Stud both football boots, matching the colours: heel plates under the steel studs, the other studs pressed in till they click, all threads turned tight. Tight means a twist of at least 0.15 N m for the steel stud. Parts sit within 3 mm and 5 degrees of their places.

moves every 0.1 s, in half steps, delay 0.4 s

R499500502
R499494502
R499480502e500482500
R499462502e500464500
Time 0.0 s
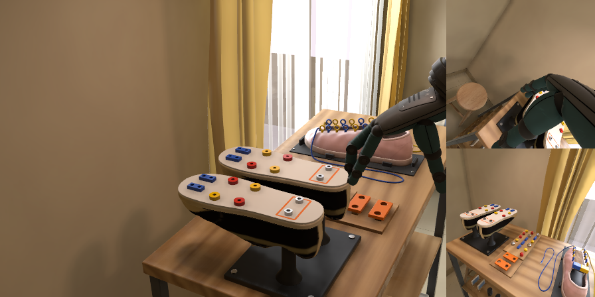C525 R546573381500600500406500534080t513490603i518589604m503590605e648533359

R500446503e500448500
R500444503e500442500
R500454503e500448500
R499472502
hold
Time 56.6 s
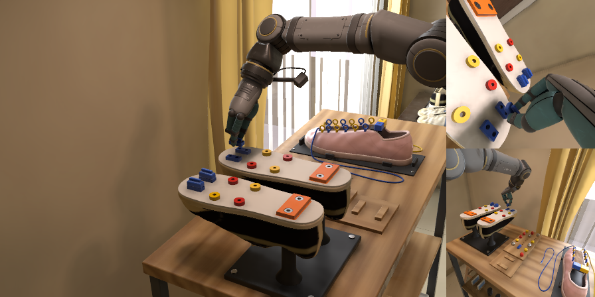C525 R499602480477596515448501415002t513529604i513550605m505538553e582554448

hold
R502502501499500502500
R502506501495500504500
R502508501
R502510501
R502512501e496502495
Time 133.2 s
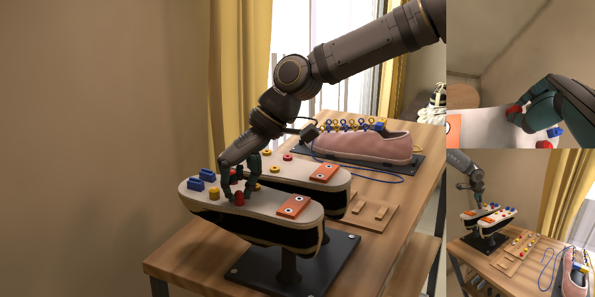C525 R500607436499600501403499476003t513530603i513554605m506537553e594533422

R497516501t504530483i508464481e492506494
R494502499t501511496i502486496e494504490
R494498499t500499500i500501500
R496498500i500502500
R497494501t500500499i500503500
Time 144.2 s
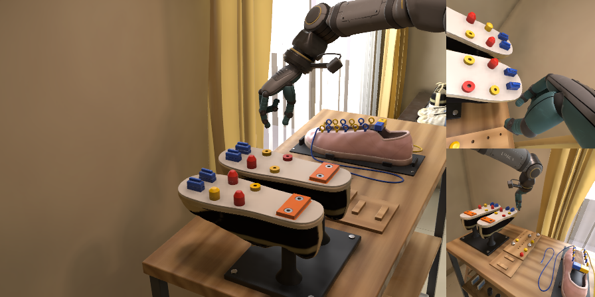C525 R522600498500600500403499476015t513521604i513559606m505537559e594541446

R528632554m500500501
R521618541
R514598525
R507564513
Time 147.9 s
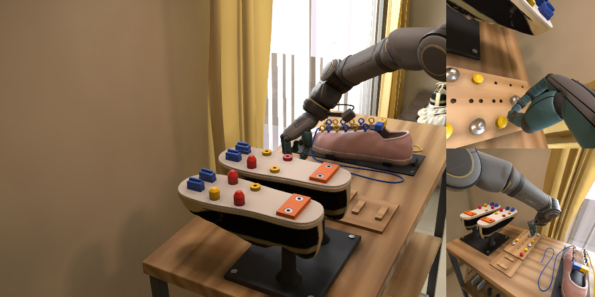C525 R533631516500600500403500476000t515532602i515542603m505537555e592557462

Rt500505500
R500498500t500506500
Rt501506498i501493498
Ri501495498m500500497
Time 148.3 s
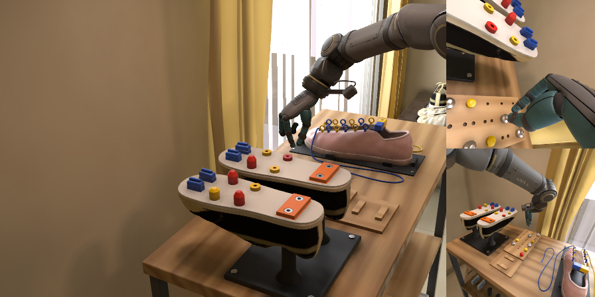C525 R532617509500600500403500476000t513531605i514544606m505536562e593547454

Rt501505498i501496499
R501504503
R502522517t501501499i500501500m500499500
R507546533t500492500i499509500m500500502
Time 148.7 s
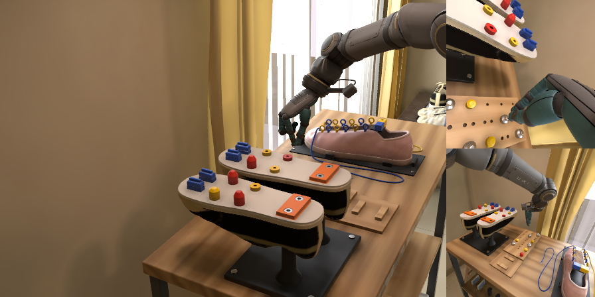C525 R532617509500600500403500476000t512533605i514542605m505537562e593547454

R509578548t500487500i498517500m500500503
R510600553t500488500i499515500
R509604543i499510500
R506592528
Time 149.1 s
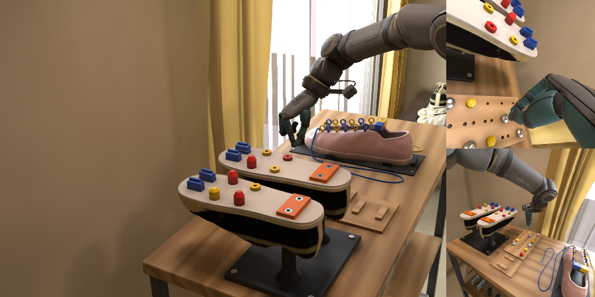C525 R532618510500600500403500476000t513533604i514543605m505536560e593547454

R504562514
hold
hold
R500502500
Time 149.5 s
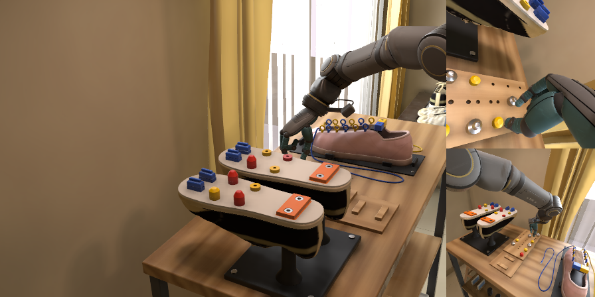C525 R533633518501600500403501476013t513521604i513558605m505536563e592557462

hold
hold
R501508498
R501518498
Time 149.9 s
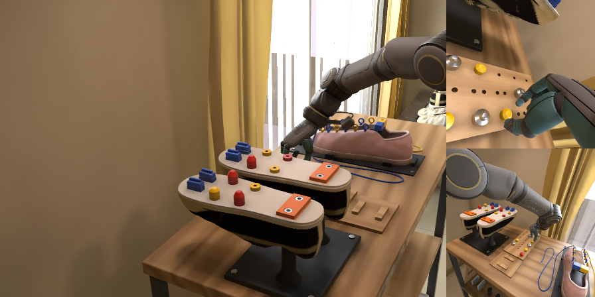C525 R533639519500600500403500476014t513520604i513559605m505536563e591562464

R501524498
R501524498
R501518498
R501512498499500502500
R500506500
hold
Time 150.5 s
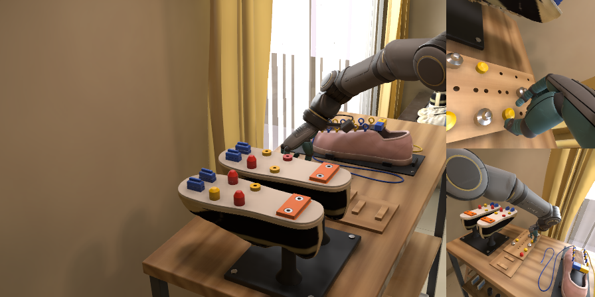C525 R533641518500600500403500476014t513520604i513559605m505536563e591563464

hold
Rt500502500i500497500
Rt500504500i500495500
Rt500504500i500495500
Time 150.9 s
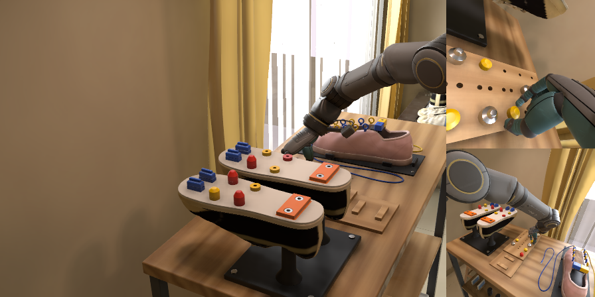C525 R534643518500600500403500476014t513520604i513559605m505536563e591564465

Rt500504500i500495500
Rt500503500i500495500
Rt500503500i501494500
Rt500503499i501495498
Rt501511497i502488496m500500498
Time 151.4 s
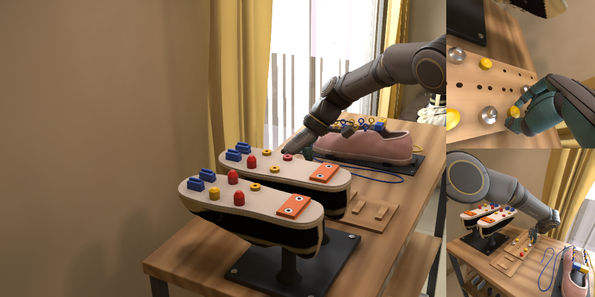C525 R533644518500600500403500476010t513523604i513555606m505536563e591564465

Rt502519493i503482492m500500497
Rt502520493
Rt502520493i503481492m500500497
Rm500500497
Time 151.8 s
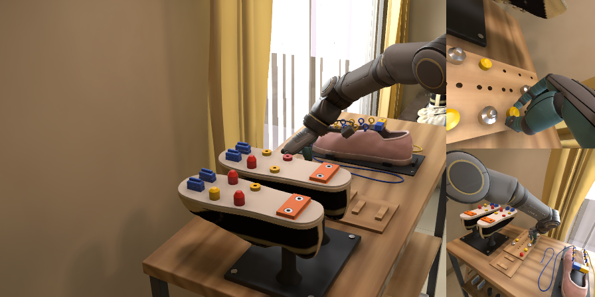C525 R533644518500600500403500476007t513524604i513552606m505536563e591564465

hold
Rm500500497
hold
hold
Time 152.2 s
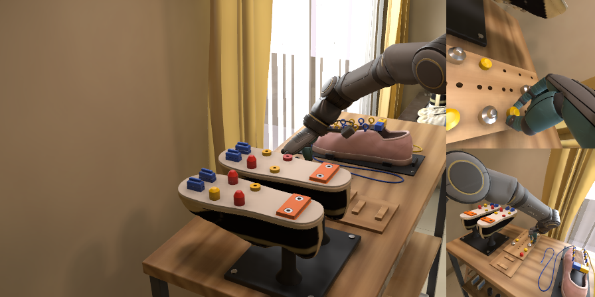C525 R533644518500600500403500476005t513526604i513551605m505537559e591564465

R500496500m500500498
R500492500
R500488500
R500482500m500501498
R500474500
R500464500
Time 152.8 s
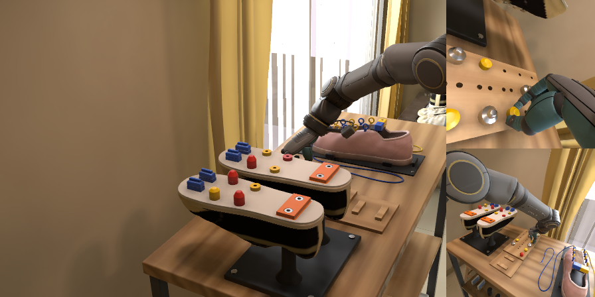C525 R533644518500600500403500476005t513526604i513551605m506537555e591564465

R498444495
R498424487
R494400469e504438459
R490386454
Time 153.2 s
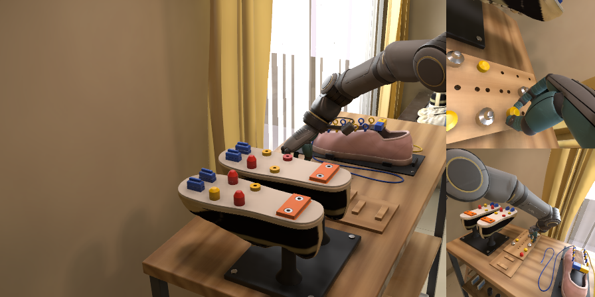C525 R533641518500600500403500476006t513526604i513551605m506538553e592563465

R488378442
R486376436
R486376433
R482382427
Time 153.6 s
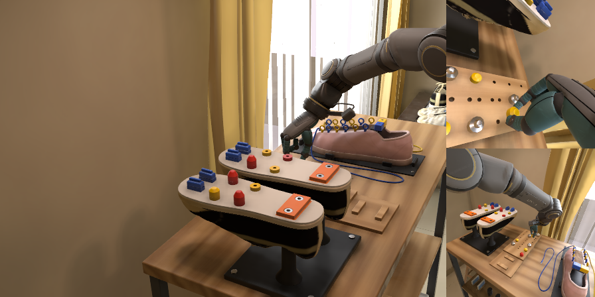C525 R533631517500600500403500476006t513526604i513551605m506538553e592557462

R474402413
R464428397
R454458383
R449480375
